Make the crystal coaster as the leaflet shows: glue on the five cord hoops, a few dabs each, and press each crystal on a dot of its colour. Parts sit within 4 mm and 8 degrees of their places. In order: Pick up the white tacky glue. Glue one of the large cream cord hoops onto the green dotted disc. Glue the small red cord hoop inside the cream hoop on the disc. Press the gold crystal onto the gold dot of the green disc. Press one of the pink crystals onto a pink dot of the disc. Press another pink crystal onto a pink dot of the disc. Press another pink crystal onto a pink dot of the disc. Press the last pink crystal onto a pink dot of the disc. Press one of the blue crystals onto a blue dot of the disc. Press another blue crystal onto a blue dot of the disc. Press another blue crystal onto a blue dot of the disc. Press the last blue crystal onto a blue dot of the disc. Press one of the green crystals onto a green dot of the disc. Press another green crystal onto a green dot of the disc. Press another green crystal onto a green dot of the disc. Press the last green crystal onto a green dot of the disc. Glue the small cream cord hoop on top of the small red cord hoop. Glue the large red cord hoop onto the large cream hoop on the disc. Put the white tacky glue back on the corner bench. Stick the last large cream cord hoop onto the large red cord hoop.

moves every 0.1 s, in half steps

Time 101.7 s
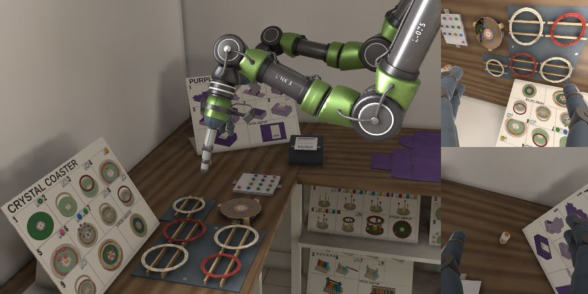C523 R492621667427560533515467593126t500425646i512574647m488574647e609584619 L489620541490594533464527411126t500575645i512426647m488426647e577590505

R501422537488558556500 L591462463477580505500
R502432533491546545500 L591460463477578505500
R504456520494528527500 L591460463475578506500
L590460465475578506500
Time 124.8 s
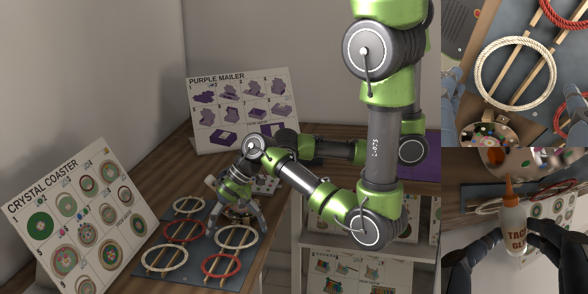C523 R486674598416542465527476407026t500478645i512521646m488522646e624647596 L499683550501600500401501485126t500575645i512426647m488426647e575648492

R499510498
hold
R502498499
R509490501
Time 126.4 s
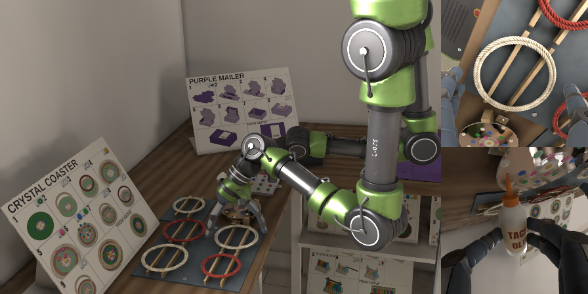C523 R495672602416542465526475407026t500478645i512521646m488522646e633646594 L499683550501600500401501485126t500575645i512426647m488426647e575648492

R511450582465532496500
R519446614452544494500
R525446626444550495500
R531452631442550495500
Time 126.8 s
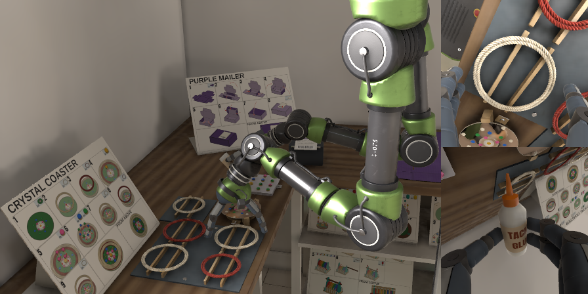C523 R498664620410536476503450413026t500478645i512521646m488522646e631646592 L499683550501600500401501485126t500575645i512426647m488426647e575648492

R535458631441548498500
R538466633439544498500
R540474634437542501500
R537484635438538503500
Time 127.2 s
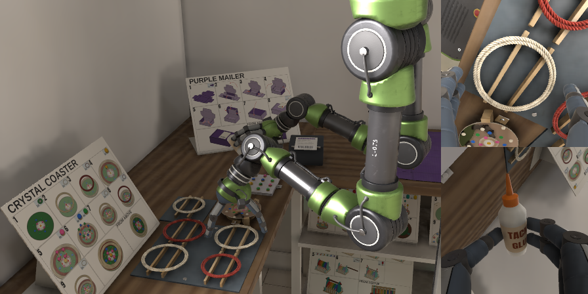C523 R504658643405530488483423439026t500478645i512521646m488522646e624647591 L499683550501600500401501485126t500575645i512426647m488426647e575648492

R537492637440534502500
R537496637440532504500
R540496638443530505500
R543490635442528508500
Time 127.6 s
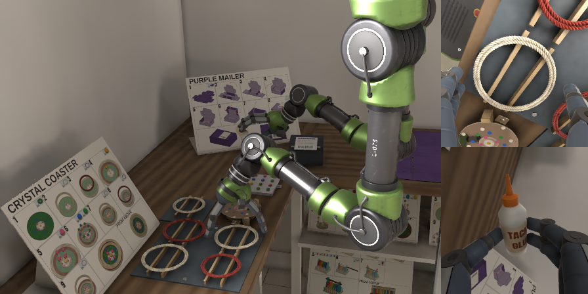C523 R509658664403525495477408468026t500478645i512521646m488522646e614648598 L499683550501600500401501485126t500575645i512426647m488426647e575648492

R546484626446524509500
R537484589460516506500
hold
hold
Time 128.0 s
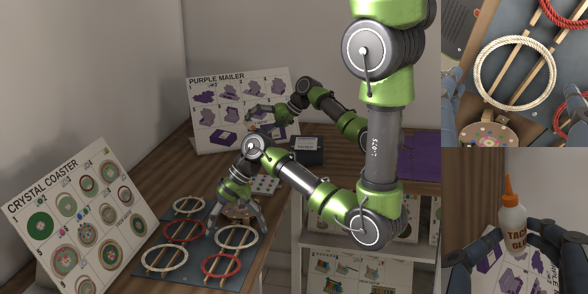C523 R515656681402521499479402495026t500478645i512521646m488522646e609647608 L499683550501600500401501485126t500575645i512426647m488426647e575648492

R502498499
hold
hold
hold
L502512499t500496500i500504500m500504500
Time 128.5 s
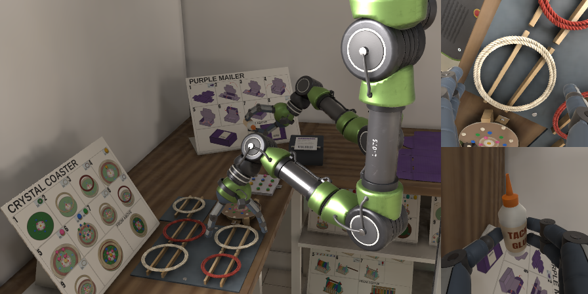C523 R515656681402521500479402495026t500478645i512521646m488522646e608647608 L499683550501600500401501485126t500575645i512426647m488426647e575648492

L502524499499500498500t500495500i500505500m500505500
L501524497t500495500i500505500m500505500
Lt500495500i500504500m500504500
Lt500495500i500505500m500505500
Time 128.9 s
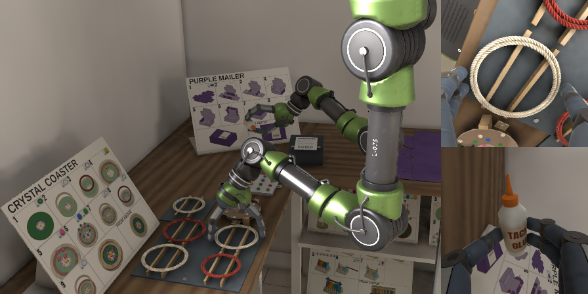C523 R515656681402521500479402495026t500478645i512521646m488522646e608647608 L499687550502600500401501485121t500570646i512432647m488432647e575648492

Lt500496500
L502500499t500499500i500504500m500504500
Lt500497501i500501501m500501501
Lt500493502i500503501m500503501
L502492499t500489503i500506502m500506502
L501462504i500507502m500507502
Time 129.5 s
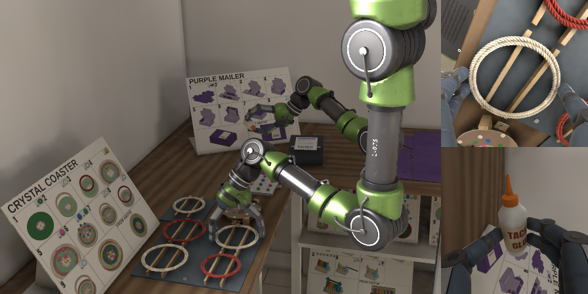C523 R515656681402521500479402495026t500478645i512521646m488522646e608647608 L499687550502600500401502485115t500566646i512434647m488434647e575648492

L503434516i500508502m500508502
L506434546
L512456578t500492501
L517480601
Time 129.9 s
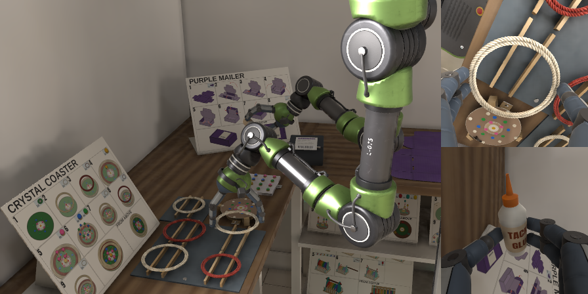C523 R515656681402521500479402495026t500478645i512521646m488522646e608647608 L500678556501600500401501485114t500565646i512434647m488434647e571648497

L518492610
L518498603
L517498593
L514498577
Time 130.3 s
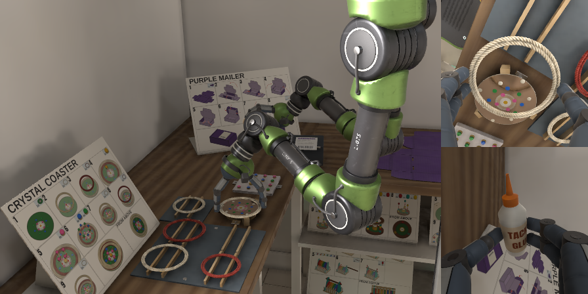C523 R515656681402521500479402495026t500478645i512521646m488522646e608647608 L502677574501600499401501485114t500565646i512434647m488434647e564647508

L512498563
L506498540
hold
L501500504
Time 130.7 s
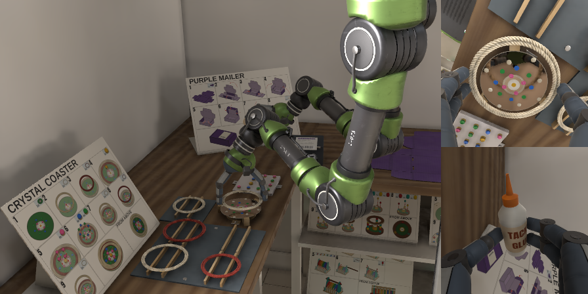C523 R515656681402521500479402495026t500478645i512521646m488522646e608647608 L504677583502600499401501485114t500565646i512434647m488434647e562645514

hold
hold
L501510508
L497522518
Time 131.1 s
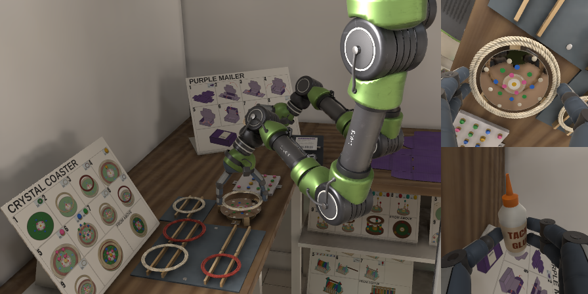C523 R515656681402521500479402495026t500478645i512521646m488522646e608647608 L504677583502600500401502485114t500565646i512434647m488434647e562645514

L496532527501500502500
L495534525
L497528518
L498522507
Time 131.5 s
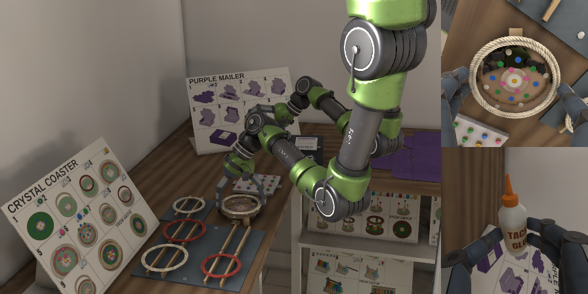C523 R515656681402521500479402495026t500478645i512521646m488522646e608647608 L503683588501600500401501485114t500565646i512434647m488434647e561645516

L501516502
L501512497
L501510497
L501508497
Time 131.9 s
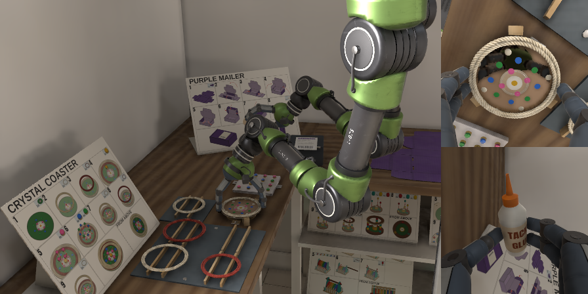C523 R515656681402521500479402495026t500478645i512521646m488522646e608647608 L503685588501600500401501485114t500565646i512434647m488434647e561645516

L501506497
L501506497
hold
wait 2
L501502497t500496501i500504501m500504501
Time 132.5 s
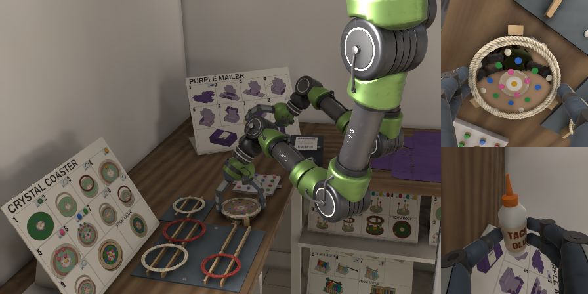C523 R515656681402521500479402495026t500478645i512521646m488522646e608647608 L503686588501600500401501485115t500566645i512434647m488434647e561645516

L501500497t500499500i500501500m500500501
L501498497t500501500i500498500m500498500
L501496497t500503500i500497500m500497500
L501492497t500504500i500496500m500496500
L501486497
L501478497t500503500m500499500
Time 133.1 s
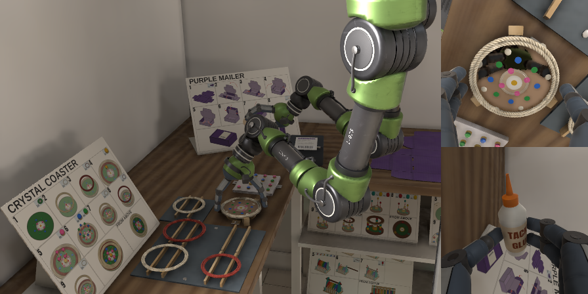C523 R515656681402521500479402495026t500478645i512521646m488522646e608647608 L503685588501600500401501485124t500570645i512430647m488429647e561645516

L499470492
L494464462500502500500m500500499
L487464425
L480472389500504500500
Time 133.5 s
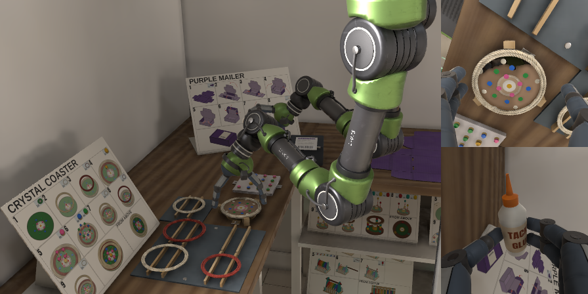C523 R515656681402521500479402495026t500478645i512521646m488522646e608647608 L501679581501600500401501486125t500572645i512429647m488430646e562645513

L475484369m500499500
L475494361500504500500
L474498359500504500500
L474500359500504500500
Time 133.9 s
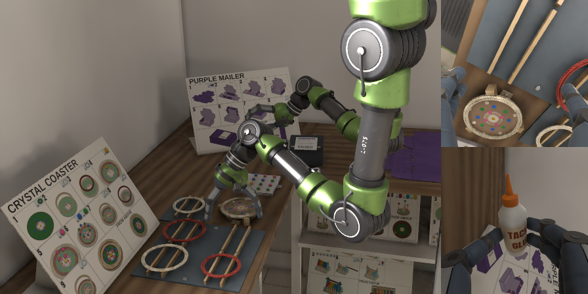C523 R515656681402521500479402495026t500478645i512521646m488522646e608647608 L497678558501600501401501488126t500572645i512429647m488429647e568648500

L472500360500504500500
L473500362500504500500
L476500363499504503500
L477498375499504503500
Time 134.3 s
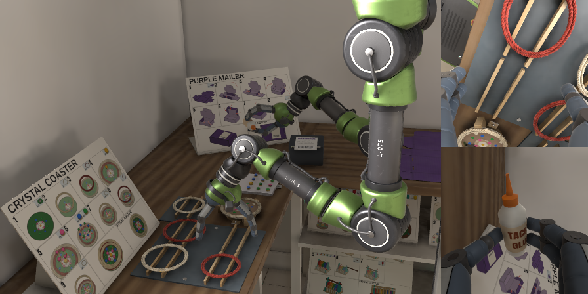C523 R515656681402521500479402495026t500478645i512521646m488522646e608647608 L492678535501600501400501490126t500572645i512429647m488429647e577648492

L481500388
L483504407
L487512425498502501500
L490524449
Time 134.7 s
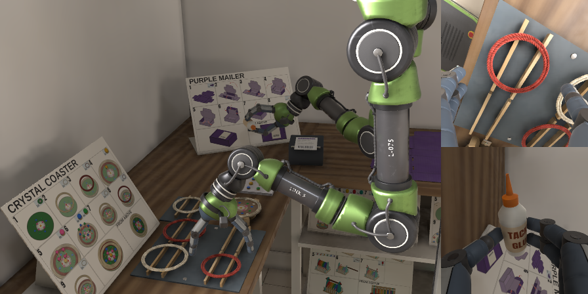C523 R515656681402521500479402495026t500478645i512521646m488522646e608647608 L489679520501600500400501492126t500572645i512429647m488429647e583647490

L497532471
L500526487
hold
hold
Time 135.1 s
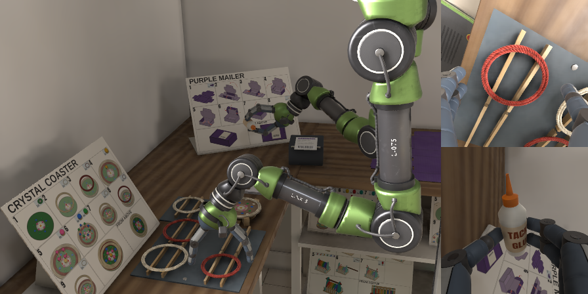C523 R515656681402521500479402495026t500478645i512521646m488522646e608647608 L489683517501600500400501492126t500572645i512429647m488429647e585647490

hold
hold
L501514497t500494500i500505500m500505500
L501524497
L501524497t500495500m500505500
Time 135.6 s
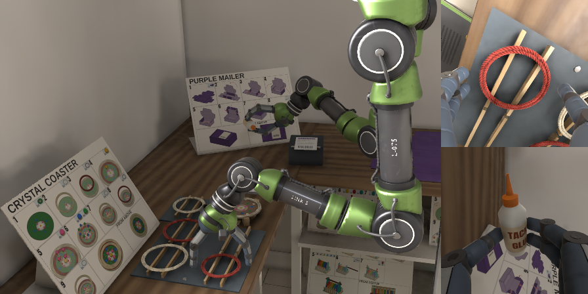C523 R515656681402521500479402495026t500478645i512521646m488522646e608647608 L489685517501600500400501492117t500567645i512433647m488433647e585647490

Lt500495500i500504500m500505500
Lt500495500i500504500m500505500
Lt500495500i500504500m500505500
Lt500495500i500504500m500504500
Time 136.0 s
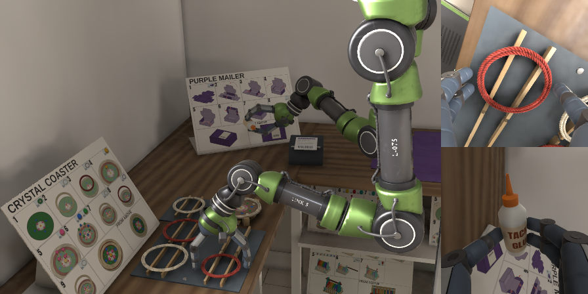C523 R515656681402521500479402495026t500478645i512521646m488522646e608647608 L489687517501600500400501492105t500561645i512439647m488439647e586647490

Lt500495500i500504500m500504500
Lt500495500i500504500m500505500
Lt500495500i500504500m500505500
L502500499t500495500i500504500m500505500
Lt500499500i500504500m500499500
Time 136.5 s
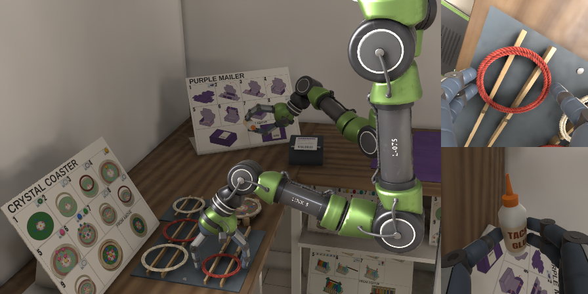C523 R515656681402521500479402495026t500478645i512521646m488522646e608647608 L489687517501600500400501492095t500555645i512443647m488444647e586647490

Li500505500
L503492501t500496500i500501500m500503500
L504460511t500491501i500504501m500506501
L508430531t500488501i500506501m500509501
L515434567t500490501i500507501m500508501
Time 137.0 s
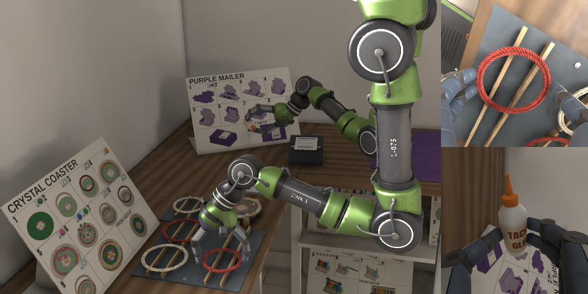C523 R515656681402521500479402495026t500478645i512521646m488522646e608647608 L489682519501600500400501492093t500554646i512444647m488443647e584647490

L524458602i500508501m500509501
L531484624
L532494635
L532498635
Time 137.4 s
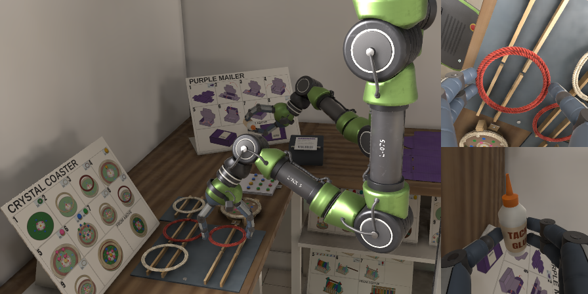C523 R515656681402521500479402495026t500478645i512521646m488522646e608647608 L494677538501600499400500492093t500554646i512444647m488444647e577648491

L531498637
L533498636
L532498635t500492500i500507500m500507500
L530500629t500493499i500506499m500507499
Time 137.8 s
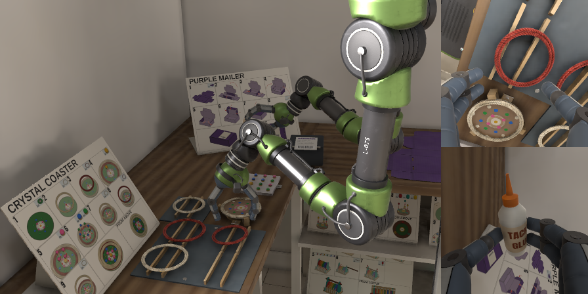C523 R515656681402521500479402495026t500478645i512521646m488522646e608647608 L499677561500600499400500492075t500544646i512452648m488452648e569648500

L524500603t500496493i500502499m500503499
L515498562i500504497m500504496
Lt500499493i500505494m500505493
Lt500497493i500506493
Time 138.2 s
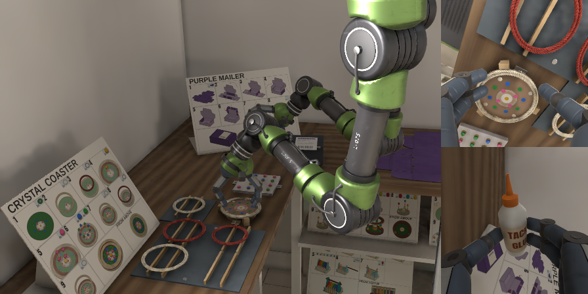C523 R515656681402521500479402495026t500478645i512521646m488522646e608647608 L502677575501600499400501492064t500540639i512458644m488459644e564647507

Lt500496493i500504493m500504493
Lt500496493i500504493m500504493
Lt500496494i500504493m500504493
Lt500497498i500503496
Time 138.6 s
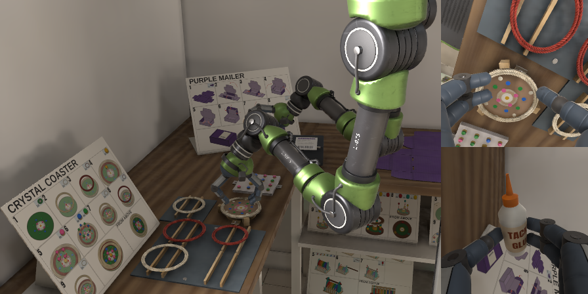C523 R515656681402521500479402495026t500478645i512521646m488522646e608647608 L502677575501600500400501492052t500534631i512465635m488465635e564647507

Lt500508512i500494510m500493511
Lt500518515i500485512m500484513
Lt500527512i500474510m500474511
Lt500523505i500481504m500482504
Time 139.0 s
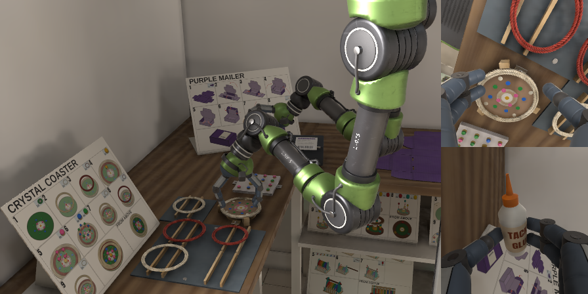C523 R515656681402521500479402495026t500478645i512521646m488522646e608647608 L502677575501600500400501492074t500546643i512455645m488454645e564647507

Lt500515501i500485501m500486501
hold
hold
hold
hold
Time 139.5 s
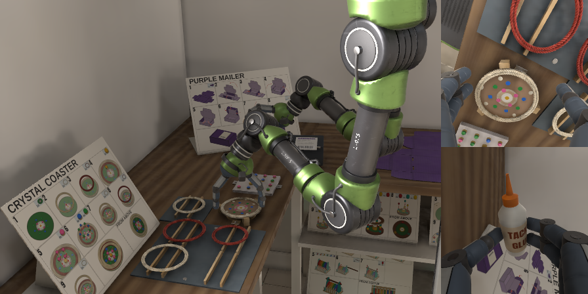C523 R515656681402521500479402495026t500478645i512521646m488522646e608647608 L502677575501600500400501492111t500565645i512436647m488437647e564647507

L492500456
L482500411
L475502376
L472502366
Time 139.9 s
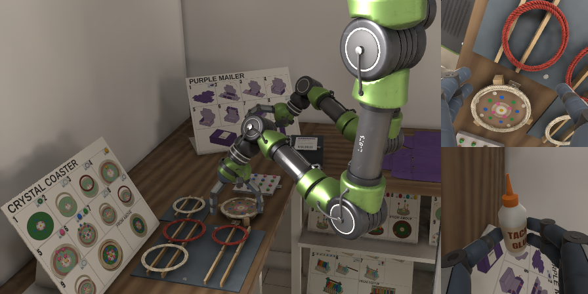C523 R515656681402521500479402495026t500478645i512521646m488522646e608647608 L499677564501600500400501492112t500565645i512436647m488437647e568648501

L472502364
L472502366
L473502368
L474502372
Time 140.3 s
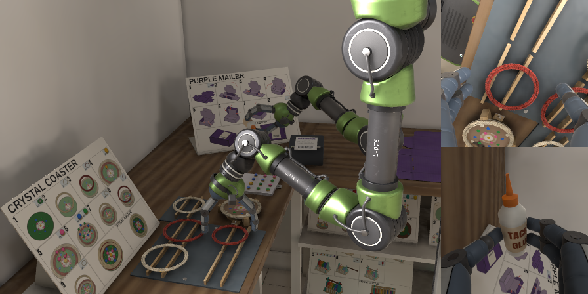C523 R515656681402521500479402495026t500478645i512521646m488522646e608647608 L494677541501600500400501492112t500565645i512436647m488437647e576648492

L475502382
L479502395
L483508413
L487514431
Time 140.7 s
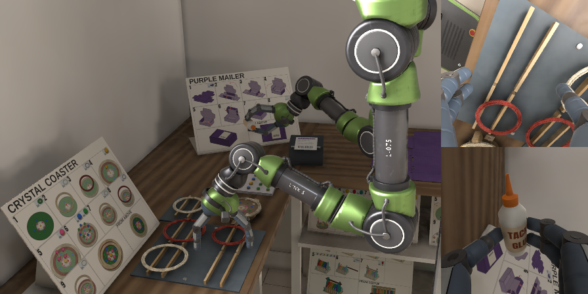C523 R515656681402521500479402495026t500478645i512521646m488522646e608647608 L490678523501600500400501492112t500565645i512436647m488437647e582647490

L491526452
L496532474
L500526487
hold
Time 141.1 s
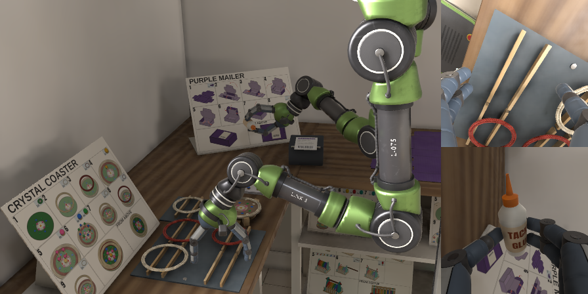C523 R515656681402521500479402495026t500478645i512521646m488522646e608647608 L489683517501600500400501492112t500565645i512436647m488437647e585647490

hold
hold
hold
L505478523500504500500t500497501i500501500m500501500
L509462549500508500500t500494502i500504501m500503501
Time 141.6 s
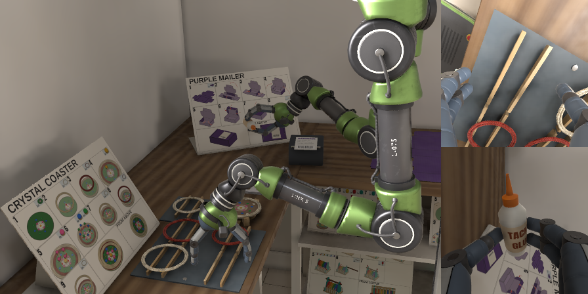C523 R515656681402521500479402495026t500478645i512521646m488522646e608647608 L489683518501600500400501492111t500565646i512436647m488437647e585647490

L513462582500512500500t500498500i500501500m500501500
L517478600500516500500t500496500i500503500m500503500
L519492607502518499500t500494501i500505501m500505501
L521498605502516499500t500502499i500500499m500499499
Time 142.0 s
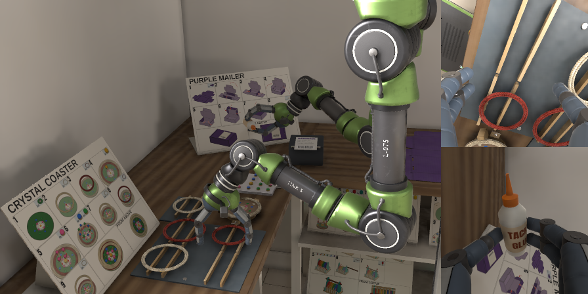C523 R515656681402521500479402495026t500478645i512521646m488522646e608647608 L492678533501600499400501501102t500559646i512440647m488440647e579648490

L519500593502514499500t500504499m500498499
L515500581500512500500i500497499
L512506565502512499500
L511516553
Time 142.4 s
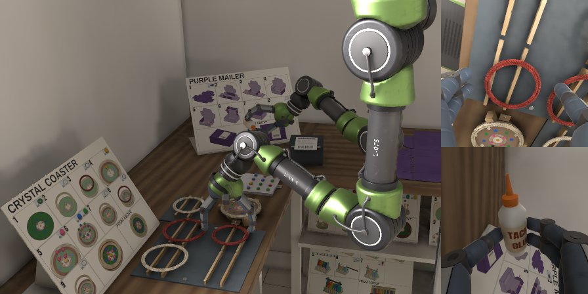C523 R515656681402521500479402495026t500478645i512521646m488522646e608647608 L494678548501600499400501508107t500563645i512438646m488438647e574648493

L508526533502506499500
L505530515
hold
L502510499
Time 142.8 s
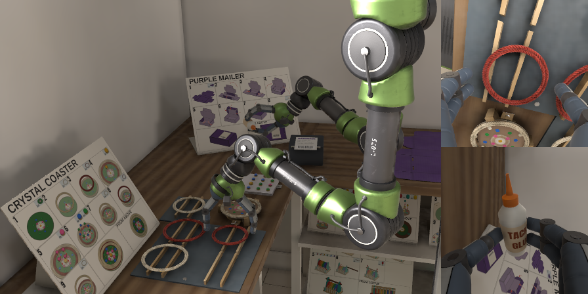C523 R515656681402521500479402495026t500478645i512521646m488522646e608647608 L495682552501600500401501511108t500563645i512438646m488438647e574648494

L501502497500500500500
hold
hold
hold
L500514500t500495500i500506500m500505500
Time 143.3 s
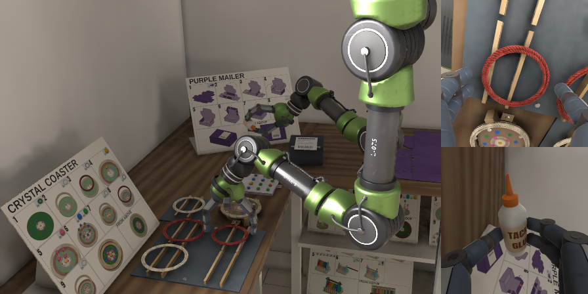C523 R515656681402521500479402495026t500478645i512521646m488522646e608647608 L495683552501600500401501511108t500563645i512438646m488438647e574648494

L500524500
L502524499t500495500m500505500
L501514497t500495500i500506500m500505500
Lt500495500i500506500m500505500
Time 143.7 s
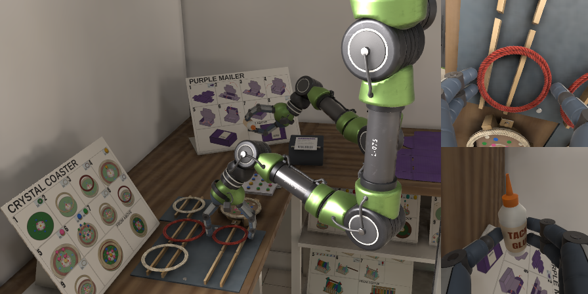C523 R515656681402521500479402495026t500478645i512521646m488522646e608647608 L495687552501600500401501511096t500557645i512444646m488444646e574648493

Lt500495500i500506500m500505500
Lt500498500i500502500m500502500
Lt500494501i500504501m500504501
Lt500490501i500507501m500507501
L503492501t500489501i500508501
L504462513i500509501m500508501
Rm500495499 L508430531
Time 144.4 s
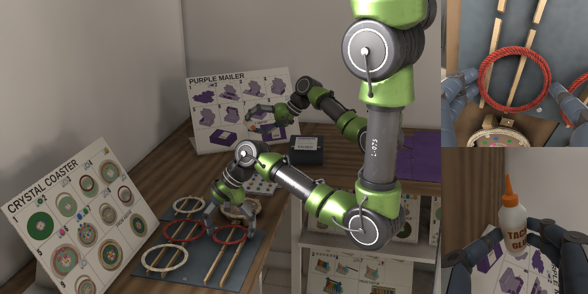C523 R515656681402521500479402495026t500478645i512521646m488522646e608647608 L495685553501600500401501511092t500555645i512446646m488446647e574648494

L517432566
L527458598
L530484616t500492500i500508500m500508500
L531496618t500492499i500507499m500508499
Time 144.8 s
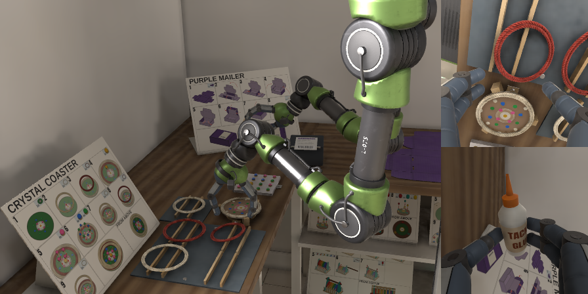C523 R515656681402521500479402495026t500478645i512521646m488522647e608647608 L498677564501600500401501511076t500546646i512454647m488453647e567647501

L525498591t500496494i500504496m500503498
L516498551t500498493i500503493m500504493
Lt500499493i500502493m500503493
Lt500497493i500503493m500504493
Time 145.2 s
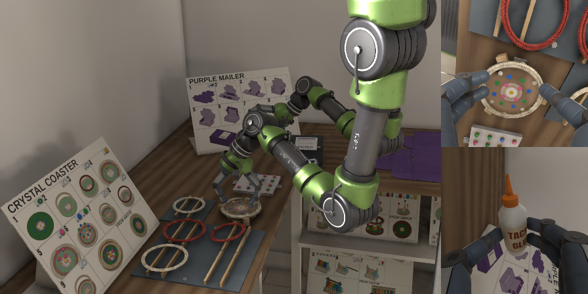C523 R515656681402521500479402495026t500478645i512521646m488522647e608647608 L501677578501600499401501511062t500540640i512461642m488460643e564646508

Lt500496493i500504493m500504493
Lt500496493i500504493m500504493
Lt500495494i500504493m500504493
Lt500502503i500495506m500496505
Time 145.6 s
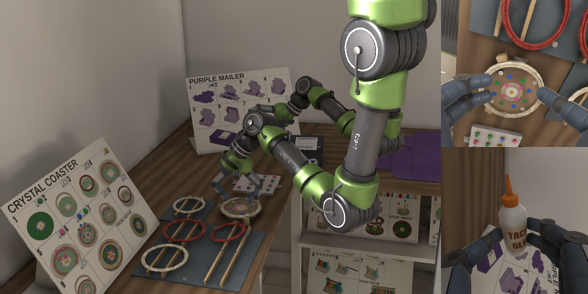C523 R515656681402521500479402495026t500478645i512521646m488522647e608647608 L501677578501600500401501511052t500535632i512466634m488466634e564646508

Lt500515514i500485514m500485513
Lt500522514i500477513m500478513
Lt500522509i500478507m500478507
Lt500516503
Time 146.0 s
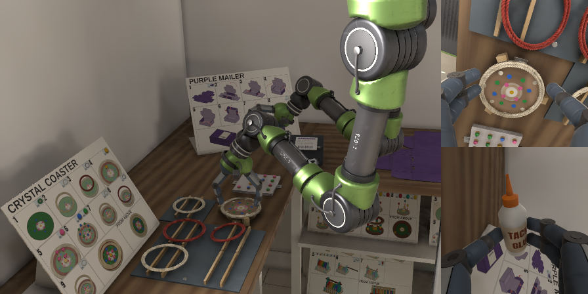C523 R515656681402521500479402495026t500478645i512521646m488522647e608647608 L501677578501600500401501511092t500554645i512445646m488445646e564646508

hold
Lt500504500
hold
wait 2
L492500463
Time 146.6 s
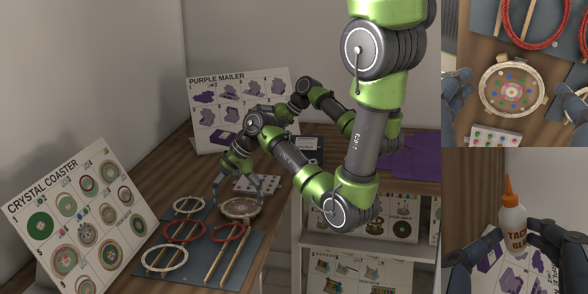C523 R515656681402521500479402495026t500478645i512521646m488522647e608647608 L501677578501600500401501511108t500563646i512438647m488439647e564647508

L483502426
L477504402
L477504400
L480502412
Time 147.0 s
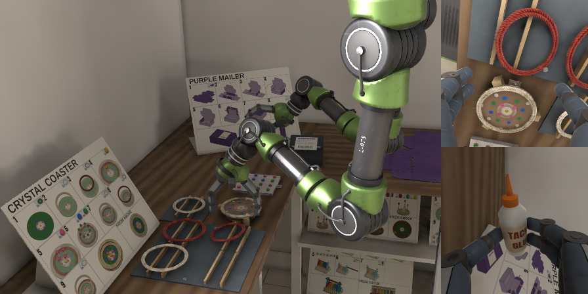C523 R515656681402521500479402495026t500478645i512521646m488522647e608647608 L498677565501600500401501511108t500563646i512438647m488439647e568648500

L482504424
L486510437
L489518451
L494526468
